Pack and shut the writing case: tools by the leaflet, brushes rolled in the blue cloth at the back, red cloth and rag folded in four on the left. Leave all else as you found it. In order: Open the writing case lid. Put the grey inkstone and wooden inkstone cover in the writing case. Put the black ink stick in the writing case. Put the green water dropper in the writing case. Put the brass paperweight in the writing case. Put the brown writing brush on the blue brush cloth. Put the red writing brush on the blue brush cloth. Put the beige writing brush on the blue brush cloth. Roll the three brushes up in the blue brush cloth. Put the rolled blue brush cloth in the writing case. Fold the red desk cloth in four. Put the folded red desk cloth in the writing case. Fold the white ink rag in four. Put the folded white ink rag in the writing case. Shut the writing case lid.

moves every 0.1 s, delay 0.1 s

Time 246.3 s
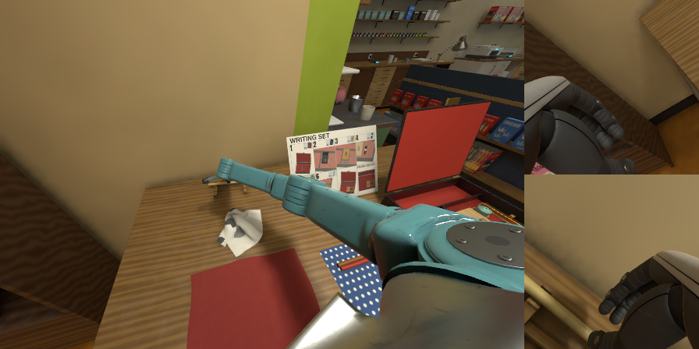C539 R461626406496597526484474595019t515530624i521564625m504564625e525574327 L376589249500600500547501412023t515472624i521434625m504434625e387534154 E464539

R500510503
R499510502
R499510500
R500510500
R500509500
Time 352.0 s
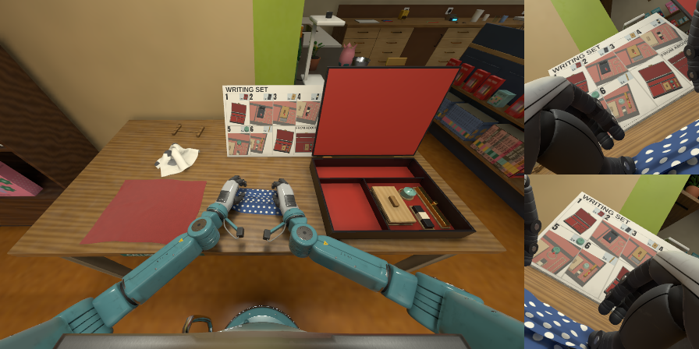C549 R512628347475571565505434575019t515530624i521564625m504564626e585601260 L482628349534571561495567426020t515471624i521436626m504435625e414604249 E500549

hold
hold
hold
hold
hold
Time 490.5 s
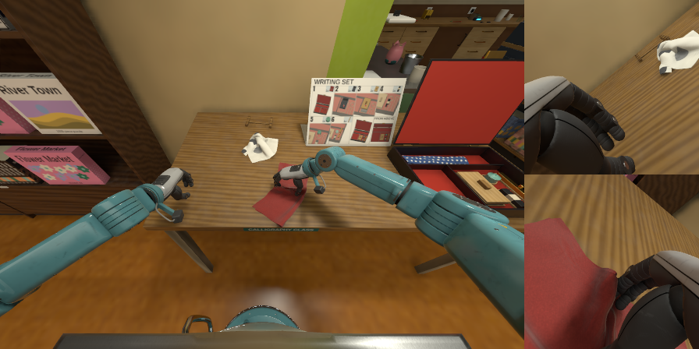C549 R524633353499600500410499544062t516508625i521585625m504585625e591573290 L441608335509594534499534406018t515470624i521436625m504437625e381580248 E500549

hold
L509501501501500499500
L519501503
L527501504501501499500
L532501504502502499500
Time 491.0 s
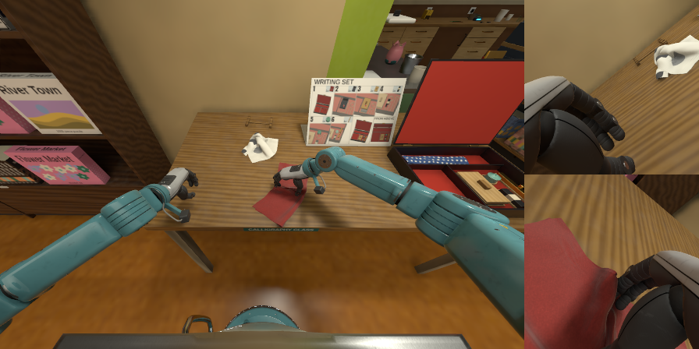C549 R525633353499600500410499544061t516508625i521585625m504585625e591573290 L446609336510593535499535406018t515470624i521436625m504437625e384584250 E500549

L536501504502502499500
L538502505502502498500
L539503505503502498500
L539504504503502498500e529515512
L540504504503503498500
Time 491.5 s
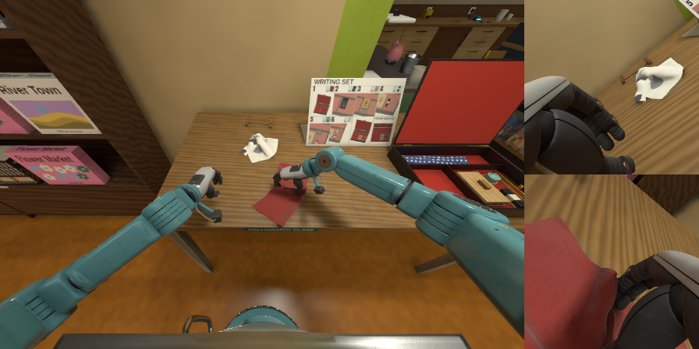C549 R524633353499600500410499544061t516508625i521585625m504585625e591573290 L466610338514591538497539408018t515470624i521436625m504437625e399594256 E500549

L539505505503503498500
L539507505503503497500
L539508505503503497500
L538510504504503497500e526509504
L536514504505504497500e523507502
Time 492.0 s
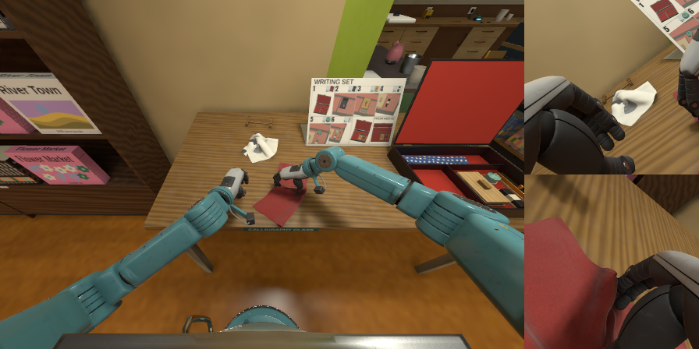C549 R524633353499600500410499544061t516508625i521585625m504585625e591573289 L487613341520589542494544410018t515470624i521436625m504437625e414601260 E500549

L533520504505505496500e519507496
L528525503506505495500e515507492
L517529502505504496500
L506531500503503497500
L501526500
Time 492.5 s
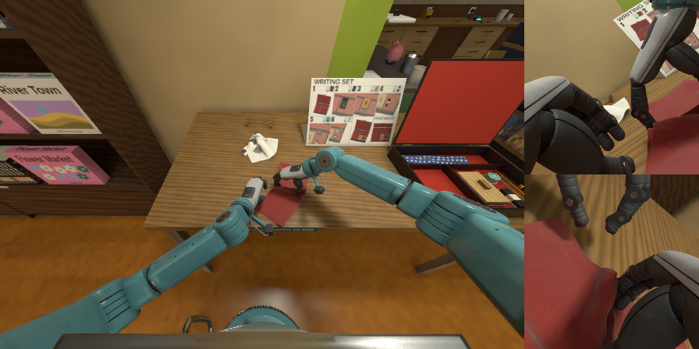C549 R524633353499600500410499544061t516508625i521585625m504585625e591573290 L501625342529583548490552415018t515470624i521436625m504437625e424604258 E500549

L500520500
L500511500
hold
L499501500
Lt500501501
Lt500502501
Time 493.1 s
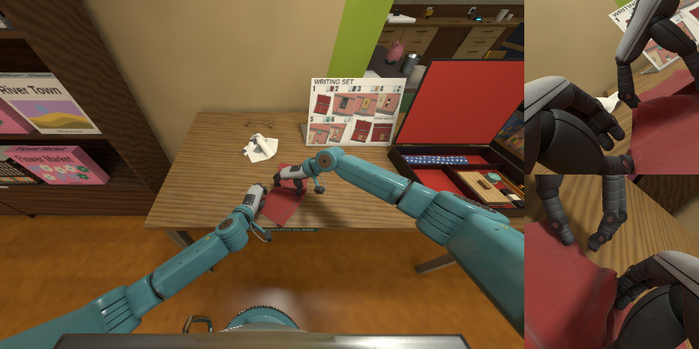C549 R524633353499600500410499544061t516508625i521585625m504585625e591573290 L501632342530582548490553416017t515468624i521436625m504437625e425606255 E500549

L500501498
L501501495500499500500
L503500492500497500500t499503501
L504500490500497500500
L505501488500497500500t499504501
L505501488500497500500
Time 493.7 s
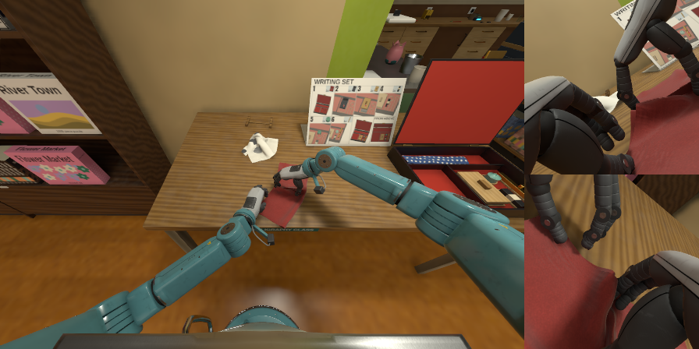C549 R524633353499600500410499544061t516508625i521585625m504585625e591573290 L502632339528582549493553416017t515468624i521436625m504437625e427607252 E500549

L506501488500497500500
L507501488500497500500
L507501488500496500500t500505500e508503492
L507501488500496500500e509503492
L508502488500497500500
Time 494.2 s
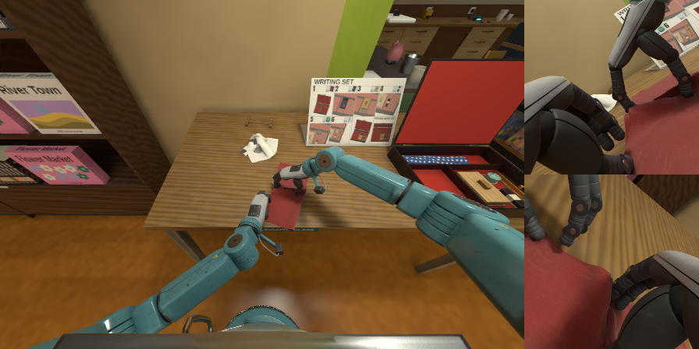C549 R524633353499600500410499544062t516508625i521585625m504585625e591573290 L505632333526582551498553415017t515469624i521436625m504437625e431609247 E500549

L509501489500497500500
L509501490499497500500t500505501
L509501490499497500500
L510501490500497500500
L510502491500496500500t500504502
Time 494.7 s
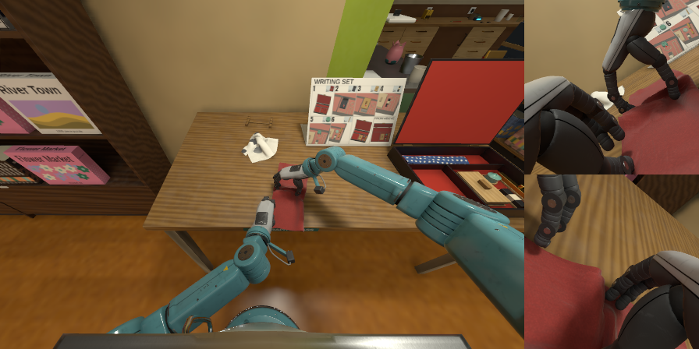C549 R524633353499600500410499544062t516508625i521585625m504585625e591573290 L509632327523582552503553415018t515470624i521436625m504437625e437610242 E500549

L510502492500497500500
L509501493500497500500
L507501494
L506502496500499500500t500506501
L504502498
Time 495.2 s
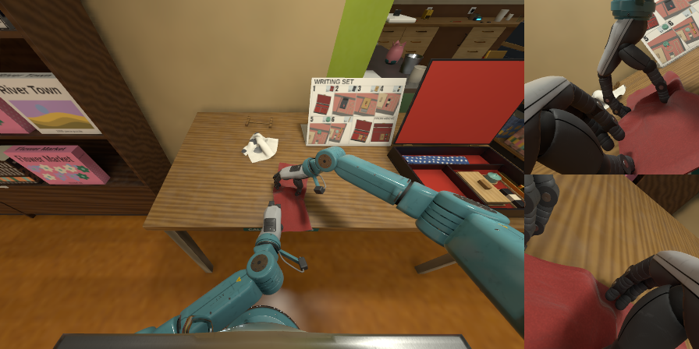C549 R524633353499600500410499544062t516508625i521585625m504585625e591573290 L513631323520582553507553416017t515469625i521436625m504437625e443611238 E500549

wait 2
L500502500
Lt501506500
hold
Re501495502
Re502491504
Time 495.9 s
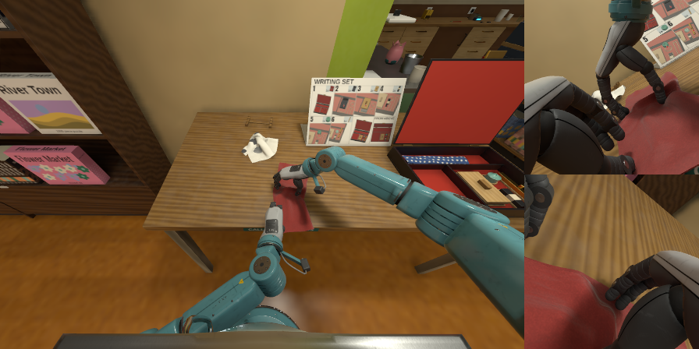C549 R524633353499600500410499544062t516508625i521585625m504585625e591573290 L514631323520582554508553416018t516470624i521436625m504437625e444611238 E500549

Rt499501500i500499500e502490505
R500493500t500505500i500496500m500498500 L500497500t499505501
R500484500t500510500i500493500m500497500 L500490500
R501476500500502501500t500511499i500493500m500496500 L499483500499500501500t499503501
R502475499501504503500t500510499i500493500m500495500 L497478500t500498500
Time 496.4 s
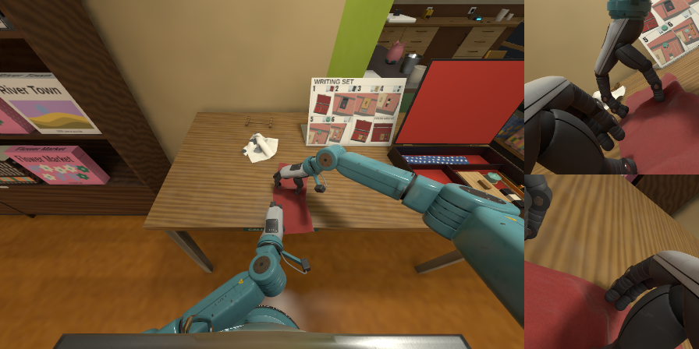C549 R525630353499600500410499544055t516512625i521582625m504583625e593568291 L514630322520582553508553415022t515474625i521436625m504437625e444610238 E500549

R507479496502508506500t499500500i500497500m500497500 L490480498499501501500t500496500e491500503
R513484492502511508500t499502500i500495500m500495500 L481484496498502502500t500496499
R517488487502513509500t500502500i500496500m500495500 L476488495498502502500
R517491484502513509500t500503500 L474490495498502502500t500498500
R512495486502510507500t500499500i500499500m500499500 L479494497t500499500
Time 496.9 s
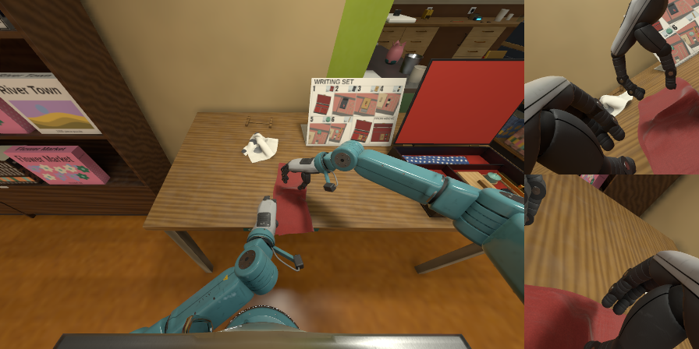C549 R529620350489599505419489557040t515520624i521573625m504576625e604566284 L507621321519584550504551414019t515471624i521436625m504437625e438611238 E500549

R505498494501505504500t500503500i500497500m500499500
Rt500499500i500499500 L498500500
Rt500501500i500499500
Rt500505499i500497499m500498500
R500500498501501500500t500499500i500501500m500501500 L497500500
